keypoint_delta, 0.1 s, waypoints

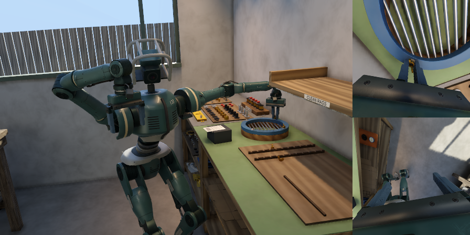R -196 308 980, 0 100 0, -80 0 -60, 110. L 599 551 1739, 0 100 0, -81 0 58, 14. Base. Camera 623, -2 28 96, 100 7 0

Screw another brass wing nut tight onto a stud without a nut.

R500500500 L500499500514500496485500503 B500500500
